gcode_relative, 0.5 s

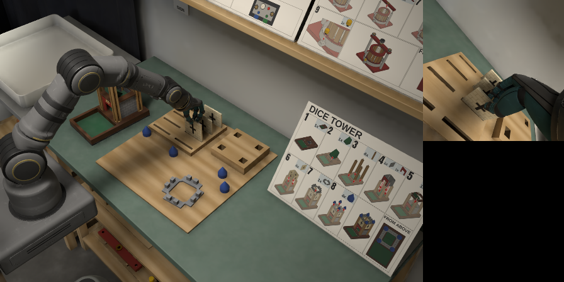R 599 -30 93, 0 0 -100, 100 5 0, 2, tips 13 32 104, 18 46 103, 3 46 102. Base. Camera -201 -939 1119, 51 53 -68, 71 -70 0

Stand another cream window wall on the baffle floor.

G91 G1 X-12.6 Y49.0 Z80.1 A0.2 B0.8 C16.2 S0.0
